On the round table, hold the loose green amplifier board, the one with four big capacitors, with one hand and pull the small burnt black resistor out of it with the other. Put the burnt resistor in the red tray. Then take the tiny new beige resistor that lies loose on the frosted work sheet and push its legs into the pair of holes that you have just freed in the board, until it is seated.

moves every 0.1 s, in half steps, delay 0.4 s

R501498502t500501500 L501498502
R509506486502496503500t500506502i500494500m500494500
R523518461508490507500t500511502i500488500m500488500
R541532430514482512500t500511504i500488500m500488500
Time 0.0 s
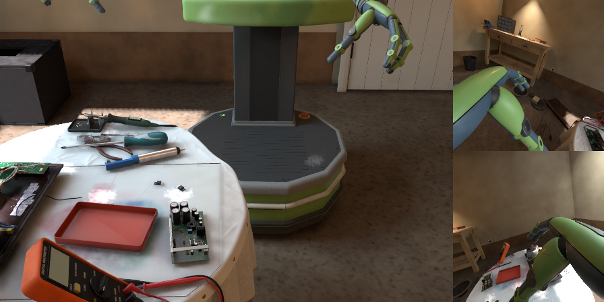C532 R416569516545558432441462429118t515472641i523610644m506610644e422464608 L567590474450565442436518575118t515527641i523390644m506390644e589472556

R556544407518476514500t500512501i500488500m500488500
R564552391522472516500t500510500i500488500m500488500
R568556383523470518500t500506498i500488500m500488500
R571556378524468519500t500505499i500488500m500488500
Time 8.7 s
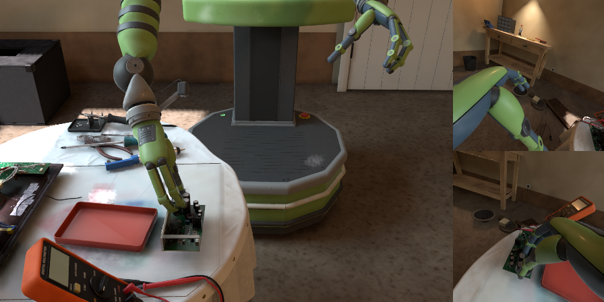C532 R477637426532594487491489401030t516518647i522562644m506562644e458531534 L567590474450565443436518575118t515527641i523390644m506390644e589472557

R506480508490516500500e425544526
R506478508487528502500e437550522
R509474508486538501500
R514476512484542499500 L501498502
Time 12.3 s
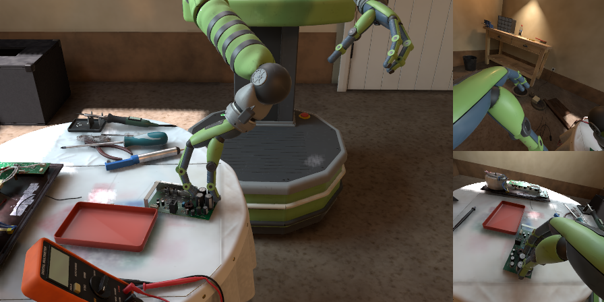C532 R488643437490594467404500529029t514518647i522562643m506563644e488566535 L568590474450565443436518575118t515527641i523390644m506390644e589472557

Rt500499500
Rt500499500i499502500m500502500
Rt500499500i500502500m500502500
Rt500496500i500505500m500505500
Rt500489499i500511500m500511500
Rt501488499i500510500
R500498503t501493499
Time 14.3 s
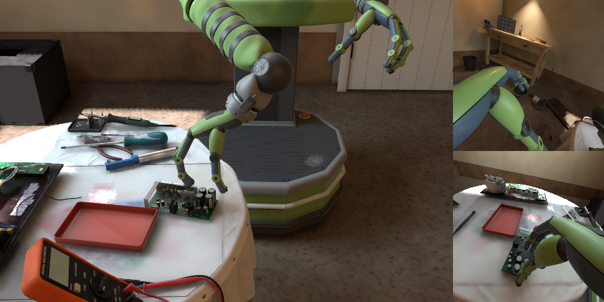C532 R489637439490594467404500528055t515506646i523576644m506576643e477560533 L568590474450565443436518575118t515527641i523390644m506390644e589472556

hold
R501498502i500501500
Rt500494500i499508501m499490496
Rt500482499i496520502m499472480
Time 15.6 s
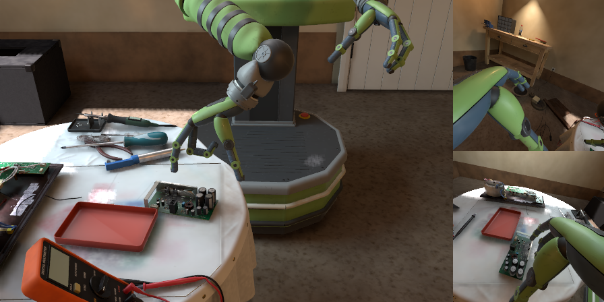C532 R489633440490594467404500528084t515473641i515610644m506534583e475558533 L568590474450565443436518575118t515527641i523390644m506390644e589472556

R482498503500468497500t500511500i500490499 L457522469505522494500t500490503i500512500m500512500
R480498503499464496500t500509500i500489500 L449526465507526492500t500488500i500512500m500512500
R480498503501462494500t500511499i500487500 L448528464507528492500t500491500i500512500m500512500
R480496503501462494500t500508500i500487500 L447528462507528490500t500494499i500512500m500512500
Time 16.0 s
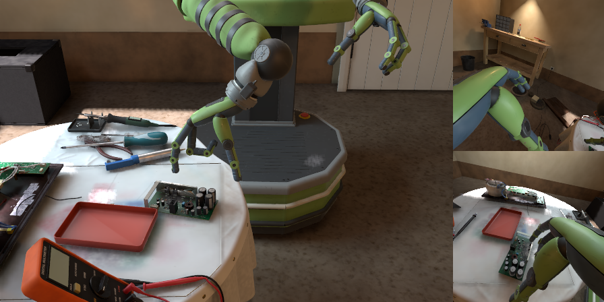C532 R489633440493594467403500523070t515482644i515601644m506534581e471557533 L565591472449566445440518578106t515519643i523399644m506399644e588473555

R481498504502462496500i500488500e428490513 L447530462507528490500t500494501i500512500m500512500
R480498503502462496500t500504498i500488500 L447528462506528491500i500510500m500511500
R480498503502462496500t500506499i500488500 L447530462507528492500t500491499i500505500m500505500
R480498503501462494500t500507501i500488500 L445528463507528492500t500494500i500503500m500503500
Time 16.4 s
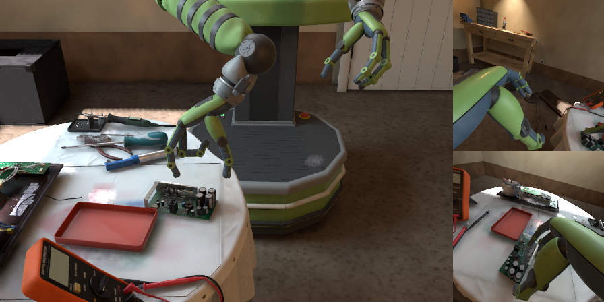C532 R486633440502594467400503502052t515493646i515586644m506534581e457553534 L556597466444571457454517587081t515509646i523414644m506414644e587477551

R480498503499462496500t500511502i500488500 L445528463507528492500t500491501
R480498503499462496500t500511501i500488500 L446528460507528492500t500496501i500505499m500503499
R480496500500462497500t500511501i500488500 L446528460507528492500i500501500m500501500
R480498500502462496500t500511501i500495500e450500520 L446528460506528491500t500499500
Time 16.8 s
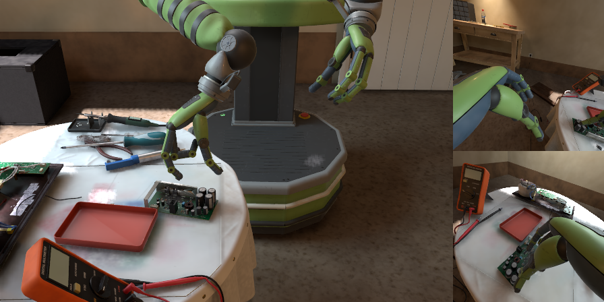C532 R483633440511594469402505480039t515498645i515571644m506534581e446551536 L547602460442576469469515594064t515501645i523423644m506423644e587483546

R480498500502462496500t499512501i500495500 L445528463506528491500t500491502i500503500m500502500e513556463
R481498501501460494500t499512500i500497500 L445528463507528492500t500497500i500499500m500499500e522562462
R483498500501462494500t499511500 L445530463508528491500m500499500
R483498500499464496500t499507500 L448530464507528492500
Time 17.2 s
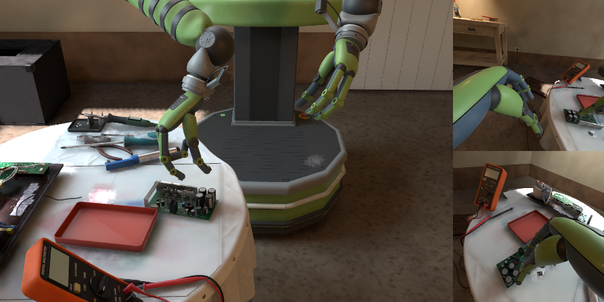C532 R480633441519594473409507459021t516510646i515558644m506535581e437549540 L538608454442579482486512598057t515497646i523425644m506425644e588491541

R484496499499466496500t499502500i500495498m501499498 L452526466505524494500
R486496501500470497500i500499500m500499500 L457522469504522495500
R486498501500472497500t499504500 L457520469504520495500
R486498501500472497500 L456522468504518495500
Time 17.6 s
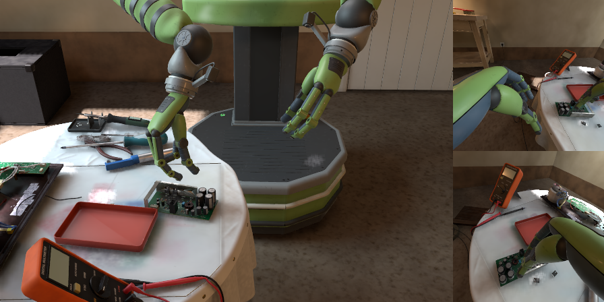C532 R477633441528594480422510438008t516522647i515555644m506535581e429548543 L527614448445583497506507600054t515494646i523425644m506424644e593502534

R484498499499470496500 L452524466504518495500e541650472
R482498499501466494500t499499499m500499501 L445530466504518495500
R483498500501464494500t499502499i500496498m500499499 L436536470505518496500
R483500500502462496500t499501499i499500500m500499501 L434540474503514498500
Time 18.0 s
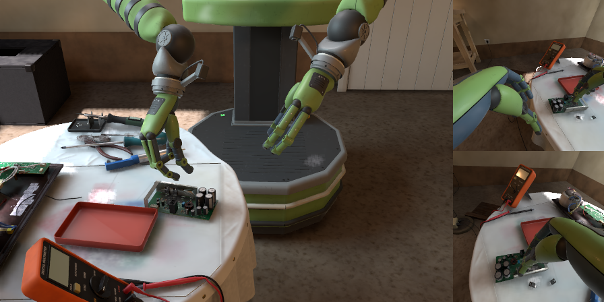C532 R475633441532593485434511425006t516524647i516554644m506535581e424548546 L519619443448585506518503598054t515494646i523425644m506424644e605521528

R484500499500462497500i500499499e486522511 L433540480502510499500
R483500497499464496500t499502499i500502501 L437538485
R484504499499466496500t499501499 L439536488
R484504499499468496500 L447534489
